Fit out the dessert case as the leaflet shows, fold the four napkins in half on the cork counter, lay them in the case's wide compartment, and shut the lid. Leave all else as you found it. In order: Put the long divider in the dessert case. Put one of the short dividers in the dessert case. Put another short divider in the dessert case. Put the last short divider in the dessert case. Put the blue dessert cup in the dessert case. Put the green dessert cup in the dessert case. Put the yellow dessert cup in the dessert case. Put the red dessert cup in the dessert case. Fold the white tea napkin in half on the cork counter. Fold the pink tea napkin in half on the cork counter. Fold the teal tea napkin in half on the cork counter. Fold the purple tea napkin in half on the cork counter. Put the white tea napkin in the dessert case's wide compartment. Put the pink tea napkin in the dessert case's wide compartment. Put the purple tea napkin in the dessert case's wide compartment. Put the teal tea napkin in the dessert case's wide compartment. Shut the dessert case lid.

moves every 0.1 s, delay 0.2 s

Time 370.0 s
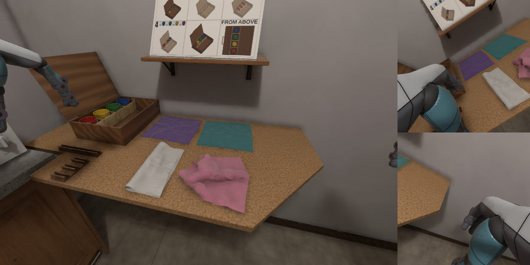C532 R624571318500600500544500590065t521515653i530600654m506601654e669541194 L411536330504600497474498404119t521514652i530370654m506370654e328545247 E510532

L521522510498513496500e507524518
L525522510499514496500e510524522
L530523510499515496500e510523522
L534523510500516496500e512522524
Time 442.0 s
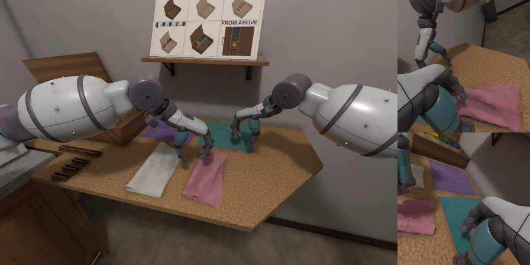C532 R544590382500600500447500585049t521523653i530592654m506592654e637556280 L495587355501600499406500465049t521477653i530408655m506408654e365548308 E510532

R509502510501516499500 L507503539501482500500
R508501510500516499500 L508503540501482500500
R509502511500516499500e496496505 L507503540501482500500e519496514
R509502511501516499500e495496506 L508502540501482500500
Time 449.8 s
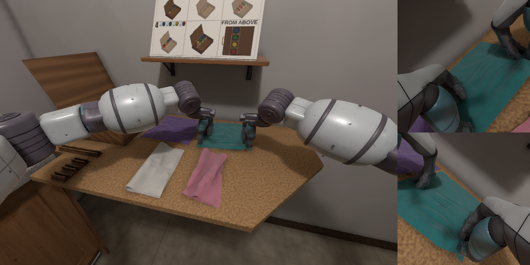C532 R553603393501600500499500600000t522548653i530570656m506566655e633560284 L505601404499600501457501410054t521479653i530405655m506404655e392553325 E510532

hold
Rt500503499i500493498m500498499 L500500498
Rt500507498i500491497m500495498
Rt501511496i499489496m500494497 L500501498
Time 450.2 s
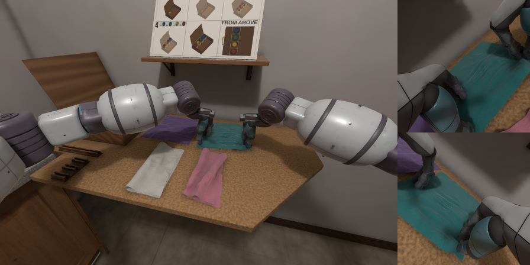C532 R553603393501600500499500600000t522548654i530566656m506564656e633560284 L504601403499600502457501410055t521479653i530405655m506404655e391553325 E510532

R500504499500500500500t501514495i499487495m500493497
L500502499
L500502500
Rt501514496i499488496 L500503500
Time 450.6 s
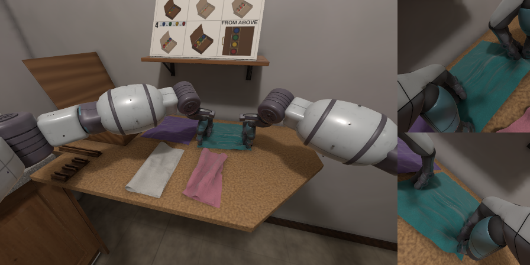C532 R552603393501600500499500600000t521548654i530565656m505562655e633560284 L504601402499600502457501410055t521479653i530405655m506404655e391553324 E510532

Rm501496498
hold
hold
R500502500
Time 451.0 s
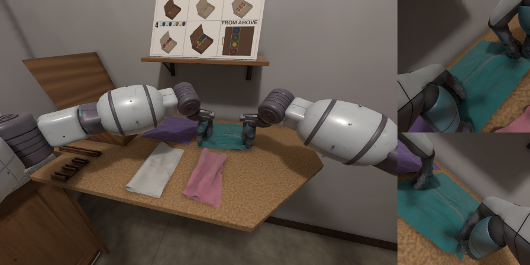C532 R552603393501600500499500600000t521548654i531565656m505561655e633561284 L504602402499600501457501410055t521479653i530405655m506404655e391553324 E510532

R500499500t501517494i498486495m501495497
R500497500
R500494500
R500492500t502518494 L500500500
R500492500
R500493500
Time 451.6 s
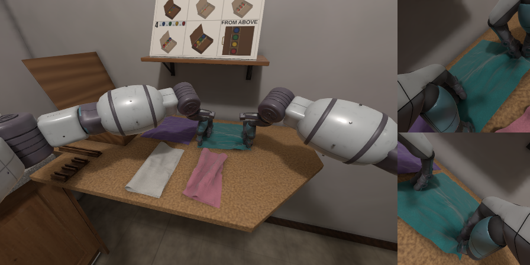C532 R552602393501600500499500600000t521548654i530565656m506562655e633560284 L504602402499600501457501410055t521479653i530405655m506404655e391553324 E510532

R500495500m500494497
R500497500
hold
hold
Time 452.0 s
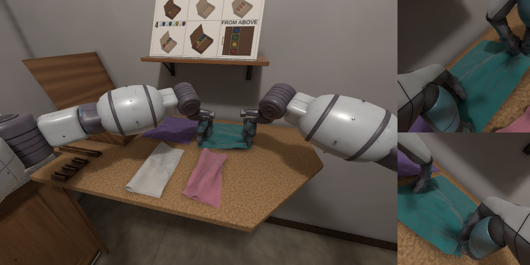C532 R553599393501600500499500600000t521548654i530565656m506562655e633559284 L504602402499600501457501410055t521479653i530405655m506404655e391553324 E510532

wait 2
L501500499
L503500498
L504500498
L504500498500499500500
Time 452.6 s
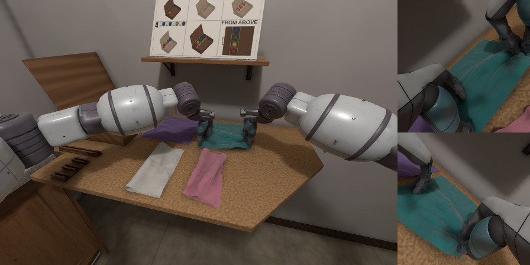C532 R553599393501600500499500600000t521548654i530565656m505561655e633559284 L504602402499600501457501410055t521479653i530405655m506404655e391553324 E510532

L504500497
L503500497
L502500498
hold
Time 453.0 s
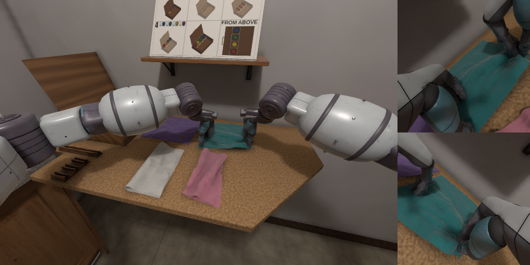C532 R553599393501600500499500600000t521548654i530565656m505561655e633559284 L506602401499600501458501409055t521479653i530405655m506404655e392553325 E510532

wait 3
L500502500
L500504500
L500505500
L500505501
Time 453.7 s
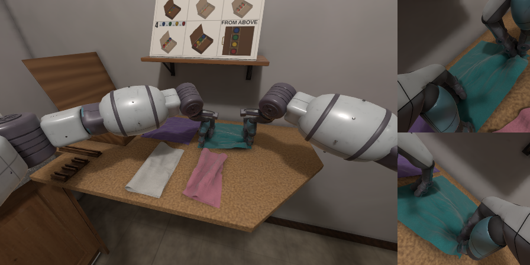C532 R553599393501600500499500600000t521548654i530565656m505561655e633559284 L506602400499600501458501409055t521479653i530405655m506404655e392553325 E510532

L500505500
hold
Lt501500500
Li500499500
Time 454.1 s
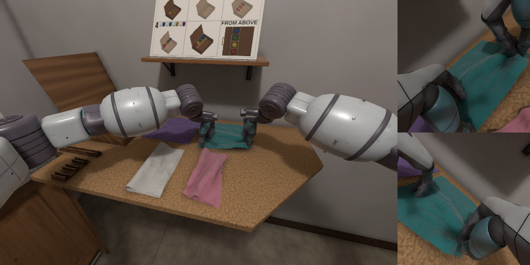C532 R553599393501600500499500600000t521548654i530565656m505561655e633559284 L507603401499600502458501409055t521480653i530405655m506404655e392554325 E510532

L500506500
Li501499499
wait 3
Lt501497500i499503501m500504500
Lt501493500i499506501m500507500
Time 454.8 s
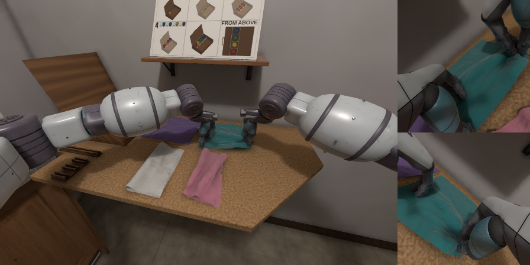C532 R553599393501600500499500600000t521548654i530565656m505561655e633559284 L507603401498600501458500409055t521480653i530404654m506404655e392554325 E510532

Lt501490500i500510500m500511500
Lt501488500i500512500m500505500
L499506501t501499500i500506500m500505500
Li500505500m500504500
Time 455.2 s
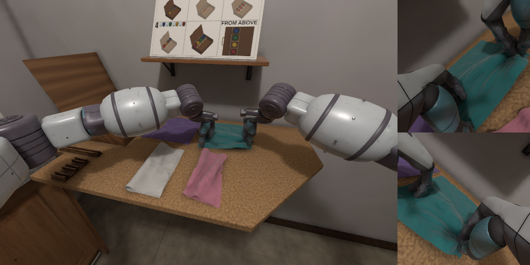C532 R553599393501600500499500600000t521548654i530565656m505561655e633559284 L507603401499600502458501409049t521478653i530406655m506411655e392554325 E510532

Lt501496499i500503499m500502500
Lt501491499i500505499m500501499
Lt501487498i500506498m500501499
Li500506499
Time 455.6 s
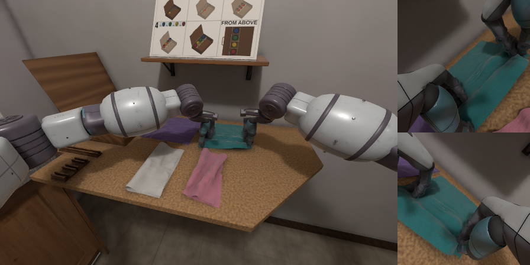C532 R553599393501600500499500600000t521548654i530565656m505561655e633559284 L507603401499600501458501409042t521478653i530414655m506416655e392554325 E510532

hold
Lt501489499m500501500
Li500501500
Lm500502500
Lt501489499i500502500m500502500
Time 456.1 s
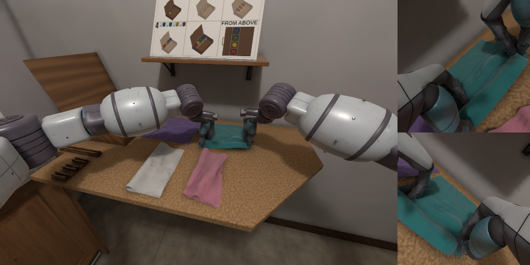C532 R553598393501600500499500600000t521548654i530565656m505561655e633559284 L506603400498600500458500409035t521474653i530420654m506417654e392554325 E510532

Lm500502500
Lt501489498i500502500m500502500
Lt501489498i500502500m500502500
Lt501490499i500501500
Lt501493499
Lt501494499i500499500
